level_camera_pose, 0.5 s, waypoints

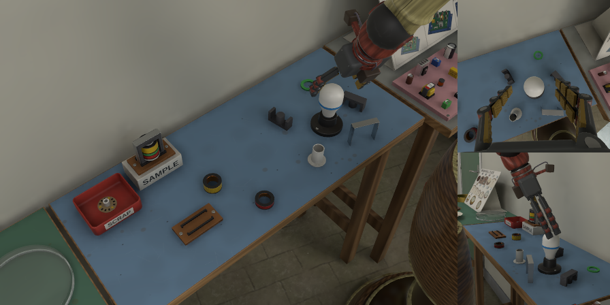R 219 780 840, -16 89 43, 94 0 35, 100. Camera 927, -2 77 64, 100 3 0
R555695460484589543594500535100

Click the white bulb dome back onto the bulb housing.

R559680450484589543594500535100
